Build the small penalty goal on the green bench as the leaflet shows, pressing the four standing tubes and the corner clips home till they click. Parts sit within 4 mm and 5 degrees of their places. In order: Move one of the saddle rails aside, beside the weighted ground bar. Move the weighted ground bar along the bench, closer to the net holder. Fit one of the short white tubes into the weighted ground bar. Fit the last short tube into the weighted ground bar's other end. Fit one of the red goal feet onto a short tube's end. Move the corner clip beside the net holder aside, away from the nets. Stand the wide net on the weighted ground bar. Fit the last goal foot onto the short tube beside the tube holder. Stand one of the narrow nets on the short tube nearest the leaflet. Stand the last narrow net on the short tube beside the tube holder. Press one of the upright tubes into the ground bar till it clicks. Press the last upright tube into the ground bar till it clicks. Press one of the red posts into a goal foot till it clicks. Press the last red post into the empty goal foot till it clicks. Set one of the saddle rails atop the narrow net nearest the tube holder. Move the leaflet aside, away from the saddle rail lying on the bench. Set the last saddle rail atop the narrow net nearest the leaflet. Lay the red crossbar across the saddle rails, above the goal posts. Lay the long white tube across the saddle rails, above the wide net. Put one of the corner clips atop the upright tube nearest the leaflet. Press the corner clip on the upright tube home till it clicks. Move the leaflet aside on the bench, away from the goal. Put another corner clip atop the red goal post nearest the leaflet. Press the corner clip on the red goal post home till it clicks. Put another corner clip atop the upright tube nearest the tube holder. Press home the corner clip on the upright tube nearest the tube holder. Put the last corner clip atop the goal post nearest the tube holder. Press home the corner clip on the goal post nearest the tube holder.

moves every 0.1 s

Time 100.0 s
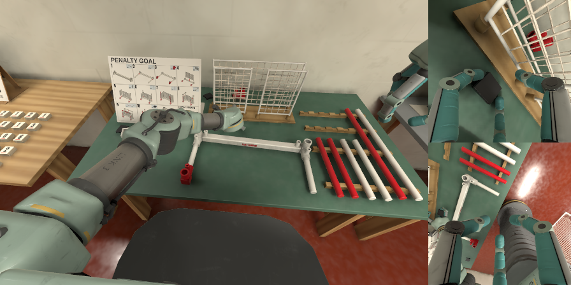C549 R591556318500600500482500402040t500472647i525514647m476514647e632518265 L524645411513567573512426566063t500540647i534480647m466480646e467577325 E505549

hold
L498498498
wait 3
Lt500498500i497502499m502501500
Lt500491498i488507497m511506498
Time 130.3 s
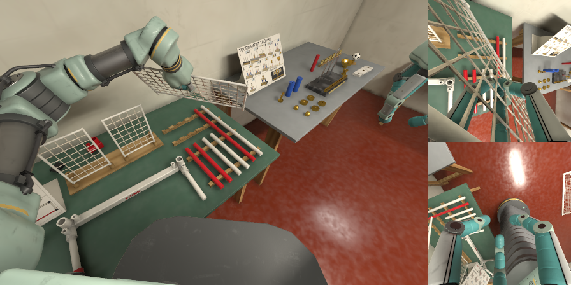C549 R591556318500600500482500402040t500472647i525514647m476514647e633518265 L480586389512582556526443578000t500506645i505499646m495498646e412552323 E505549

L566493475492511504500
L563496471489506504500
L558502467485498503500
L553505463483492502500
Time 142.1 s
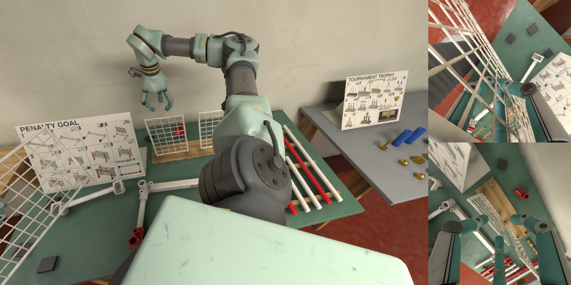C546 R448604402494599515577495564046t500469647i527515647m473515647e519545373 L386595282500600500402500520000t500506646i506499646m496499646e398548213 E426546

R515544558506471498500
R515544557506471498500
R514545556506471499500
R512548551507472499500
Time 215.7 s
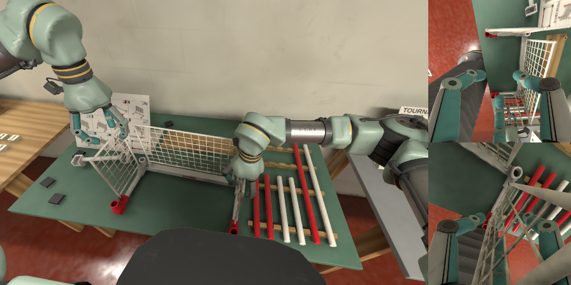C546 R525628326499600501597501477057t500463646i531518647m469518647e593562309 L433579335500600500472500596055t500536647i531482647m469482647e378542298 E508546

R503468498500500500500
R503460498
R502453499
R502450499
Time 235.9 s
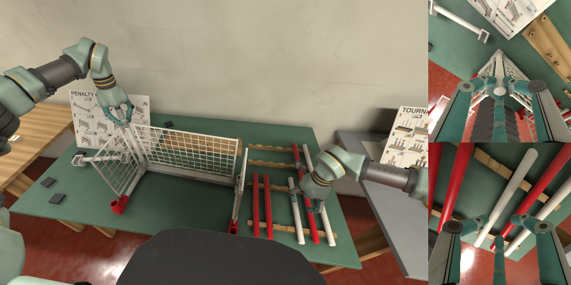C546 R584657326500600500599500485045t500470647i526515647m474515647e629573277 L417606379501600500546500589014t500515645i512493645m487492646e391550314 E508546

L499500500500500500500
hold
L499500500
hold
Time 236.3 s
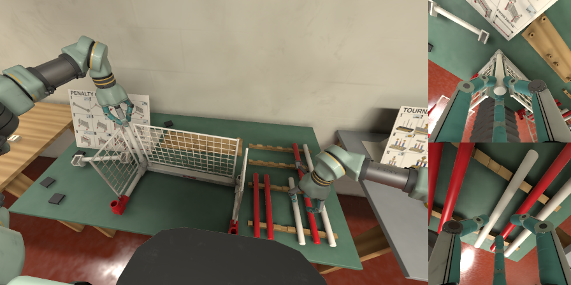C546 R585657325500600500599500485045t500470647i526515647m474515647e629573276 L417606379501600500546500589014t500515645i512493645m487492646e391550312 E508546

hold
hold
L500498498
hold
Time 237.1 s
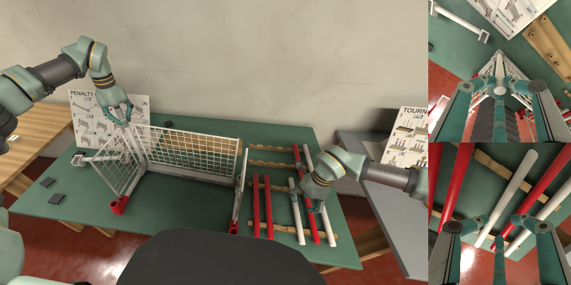C546 R585657325500600500599500485045t500470647i526515647m474515647e629573276 L417606378501600500546500589014t500516645i513493646m487493646e391549312 E508546

R500498498501500500500 Lt500501500i501500500m499500500
Lt500502500i502499500m498499500
L501496499t500503500i502499500m498499500
L500487498t500505500i505497500m495497500
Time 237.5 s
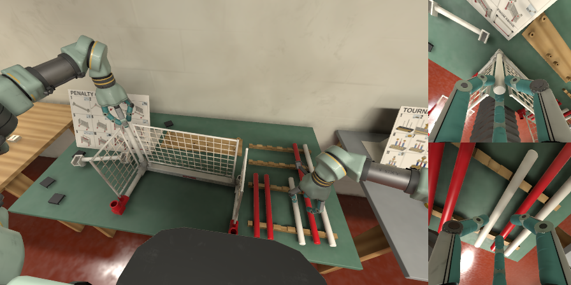C546 R585657325500600500599500485045t500470647i526515647m474515647e629573276 L417605378501600500546500589021t500519645i516491646m484491647e391549312 E508546

L501477494499500501500t500507501i508496500m492496500
L505467483t500505501m494496500
L510464468t500503501i504498500m496498500
L516466453
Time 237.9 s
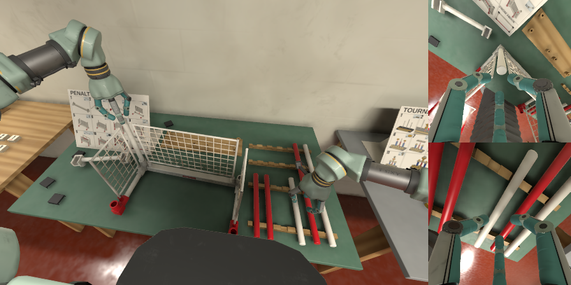C546 R584657325500600500599500485045t500470647i526515647m474515647e629573276 L419595372500600499546501589035t500525646i523487646m478487647e389544310 E508546

L519471443t500501500
L521474438500500500500
L521475438
L521476439
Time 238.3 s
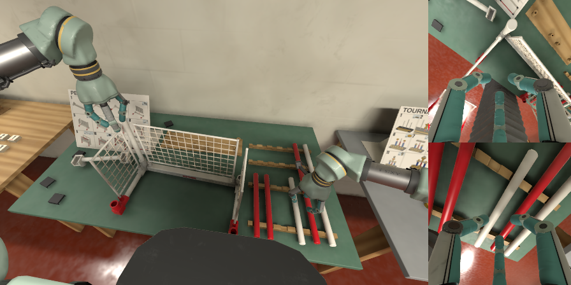C546 R585657325500600500599500485045t500470647i526515647m474515647e630573276 L427586351500600500547500589036t500526646i523487646m477487647e380541301 E508546

L520477444
L517481453499500500500
L512486465
L507492480
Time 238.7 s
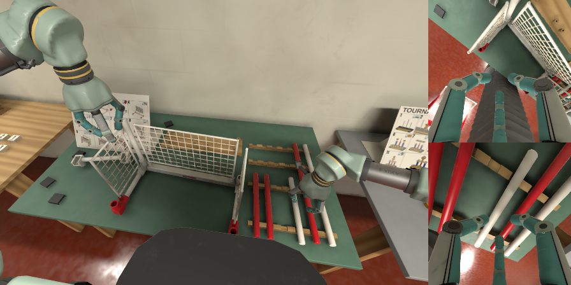C546 R585657325500600500599500485045t500470647i526515647m474515647e629573276 L431580337499600500547500588036t500526646i523487646m477487647e377539297 E508546

L503496491
hold
hold
hold
hold
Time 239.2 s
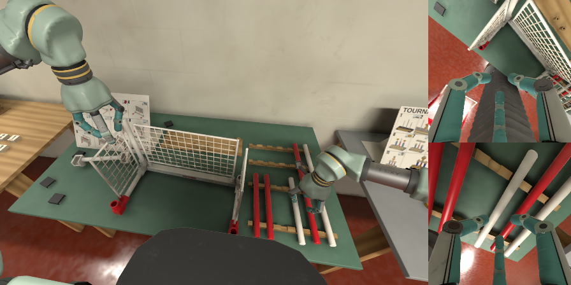C546 R585657325500600500599500485045t500470647i526515647m474515647e629573276 L432579335500600499546501589036t500526646i523487646m477487647e377539296 E508546

hold
R499499499
hold
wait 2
R501508499
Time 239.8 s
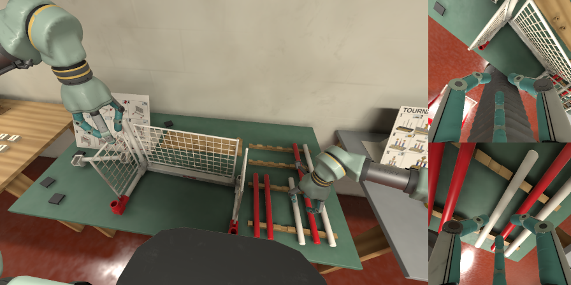C546 R584657325500600500599500485045t500470647i526515647m474515647e629573276 L432579335500600499546501589036t500526646i523487646m477487647e377539296 E508546

R501517499
R501525499
R500527500
R500526499
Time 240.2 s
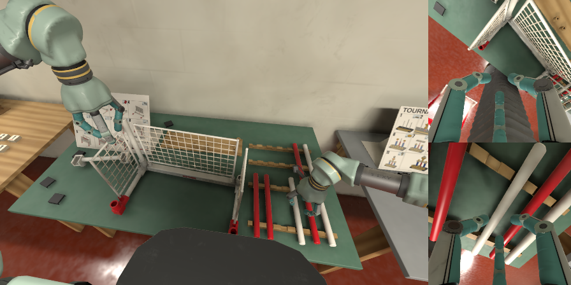C546 R584665325500600500599500485045t500470647i526515647m474515647e628577277 L432579335500600499547501589036t500526646i523487646m477487647e377539296 E508546

R500522499
R500514499
hold
hold
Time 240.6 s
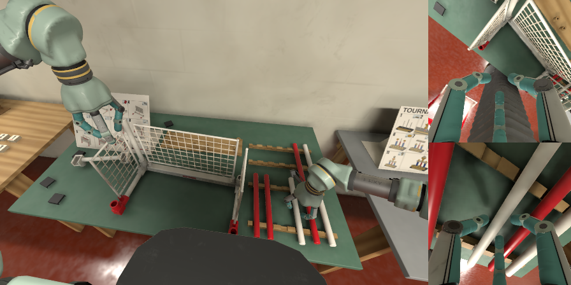C546 R584671325500600500599500485045t500470647i526515647m474515647e626581277 L432579335500600499547501589036t500526646i523487646m477487647e377539296 E508546

hold
Rt500504500i497498500m504498500
Rt500505500i496497500m505498500
Rt500505500i496497500m505498500
Rt500505500i496497500m505497500
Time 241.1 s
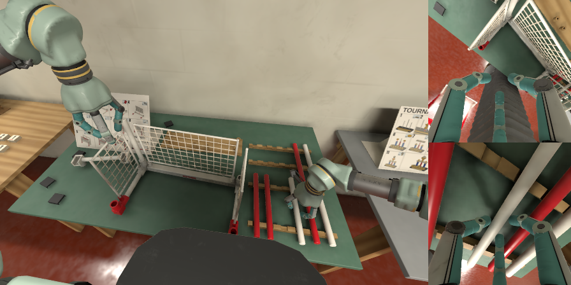C546 R584671325500600500599500485036t500474647i523513647m478513647e626581277 L432579335500600499546501589036t500526646i523487646m477487647e377539296 E508546

Rt500505500i496498500m505497500
Rt500505500i496498500m505497500
Rt500499500i495498500m505497500
Ri499500500m506496500
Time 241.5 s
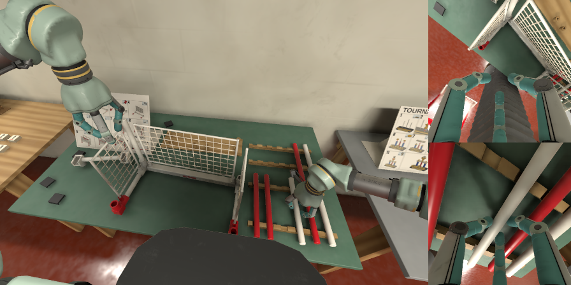C546 R584671325500600500599500485028t500477647i519511647m482511648e626581277 L432579335500600499546501589036t500526646i523487646m477487647e377539296 E508546

Rt500499499m506496499
Rt500507498i495496498m506496497
Rt500516494i484490492m514491491
Rt500523490i476486485m522486484
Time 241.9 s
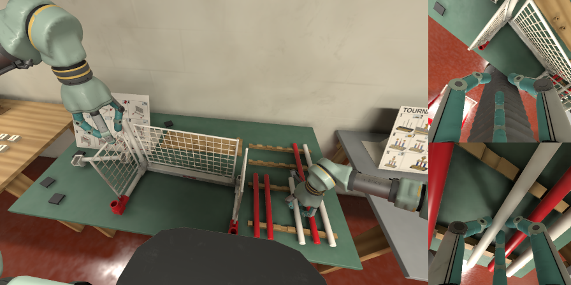C546 R585671325500600500599500485022t500477647i515509646m487510646e626581277 L432579335500600499546501589036t500526646i523487646m477487647e377539296 E508546

Rt500523488i478486485m522484483
Rt500524488i486486490m515484488
Rt500525487i490486492m511484490
Rt500523488i491486492
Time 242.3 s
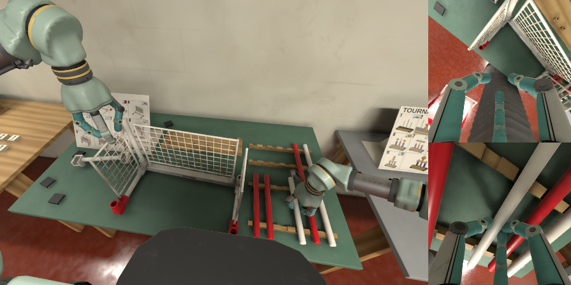C546 R584671325500600500599500485013t500478646i507508642m494508643e626581277 L432579335500600499547501589036t500526646i523487646m477487647e377539296 E508546

Ri491485491m510483490
hold
R500497499i492485492m509482491 L502498498t500502500i502499500m498499500
R500488499500500501500 L513495498501506498500
R499476499499502502500 L528492498501513495500
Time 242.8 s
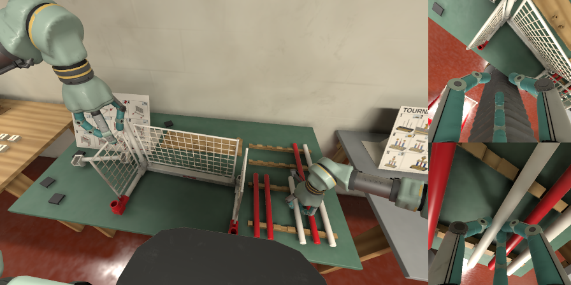C546 R584670325500600500599500485012t500477647i507507642m494508643e626580277 L433579335500600500548500588038t500527646i524487646m476486647e377539297 E508546

R494460501495509506500t500525488i493484493m508482491 L547487498502522491500
R488449502489517511500 L561484497503529489500
R483440504484525516500t500525487i494484493m506481491 L570481497504533487500
R479436504481529519500 L573481497505535486500
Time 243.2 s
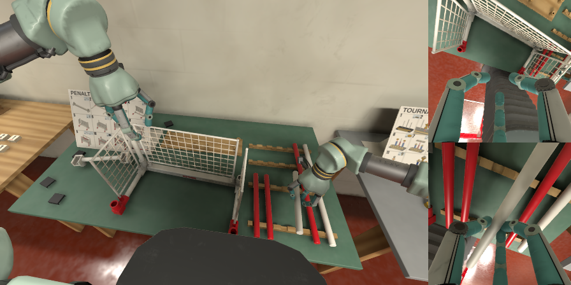C546 R581654326488599491594508468012t500477647i507506643m494507643e628574278 L453574334512599501572491568040t500528646i524486646m476486647e385537306 E508546

R477434505478531519500t500526486i495485493m505482492 L574480497506535485500
R476434505475531518500 L574480496508535485500
R475435505473529516500i496484494m504482493 L574480496509534485500
R476436504472528515500 L573481496510534485500
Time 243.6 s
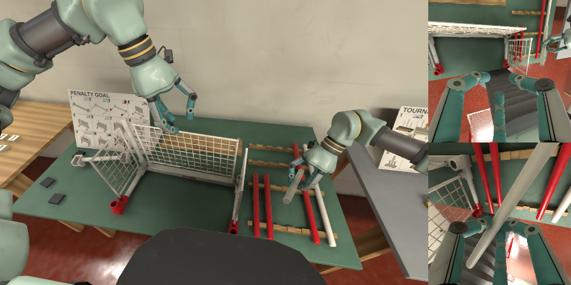C546 R570628327458586472570511429012t500476647i507506643m493506643e627568280 L483567333531595500592470526040t500528646i525486646m476486647e399537317 E508546

R476437504470525513500 L571482497511532486500
R477439504469524512500i497484494m504482493 L569482497513531486500
R478442504469521511500 L567482497514530486500
R479445503470519510500 L565483497514529486500e546508518
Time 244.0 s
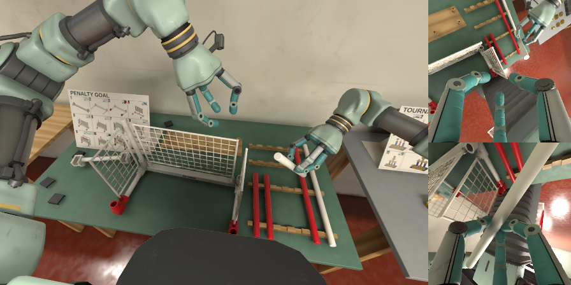C546 R563609328438568460549493413012t500476647i507506643m493506644e623565285 L505561333544590499589456490040t500528646i525486646m476486647e415537325 E508546

R482454502474515508500 L564486496514527486500
R485464501480512506500t500528485i498484494 L561491497513524487500
R491478500488507504500 L549503497509516491500
R495489499 L535515497505509495500
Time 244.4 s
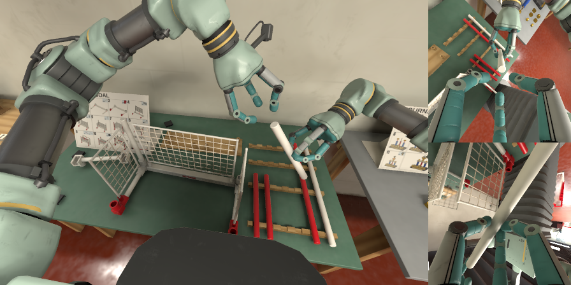C546 R557595329426550455536472411012t500476647i507506643m493506644e621564288 L528559332557582497573448456040t500528646i525486646m476486647e431540330 E508546

L518515498
L507509498
hold
hold
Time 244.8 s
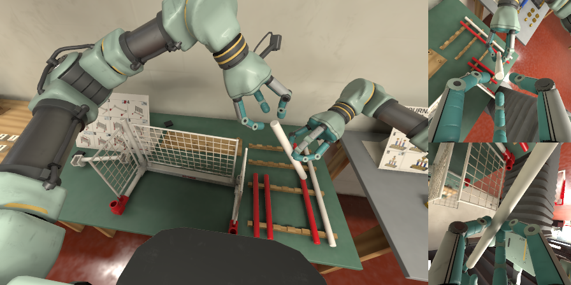C546 R557595329426550455536472411012t500476647i507506643m493506644e621564288 L532562332557582497572448455040t500528646i525486646m476486647e434543331 E508546

hold
Rt500528484m503483493
hold
L497499500
R498499499 L496499500
R497499498
